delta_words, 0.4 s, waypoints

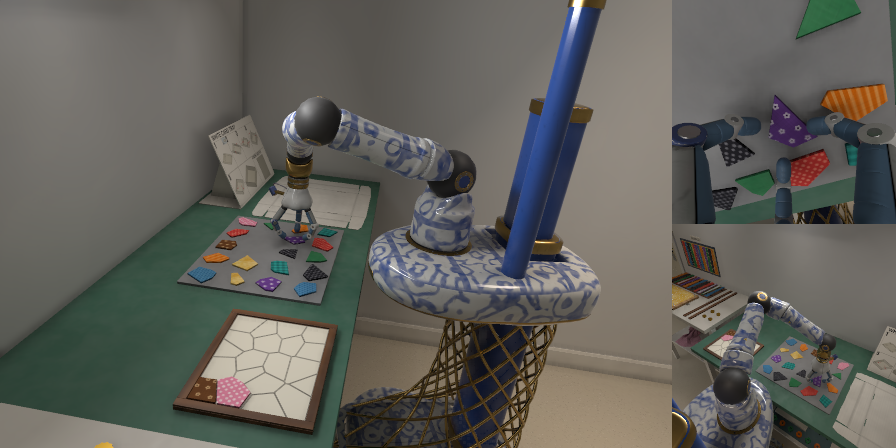R -71 565 1206, 0 100 -3, 89 1 45, 56, tips 0 -36 137, 31 18 137, -31 17 137. Base. Camera 594, 3 40 92, 100 -9 0

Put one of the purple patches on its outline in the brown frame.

R down 1 away 3 cw 1t500500500i500500500m500500500 B500500500
